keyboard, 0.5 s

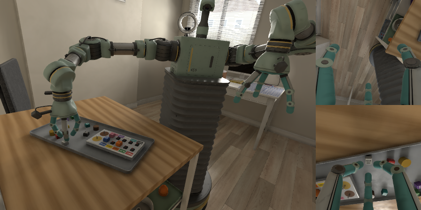R -324 375 567, 0 100 0, -44 0 90, 28, tips 0 -22 147, 19 11 146, -19 11 147. L 347 144 507, 0 100 0, -99 0 -15, 142, tips 0 82 147, 71 -41 147, -71 -41 147. Base. Camera 419, 3 35 93, 100 -10 0

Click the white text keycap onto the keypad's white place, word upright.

R> f22 w1
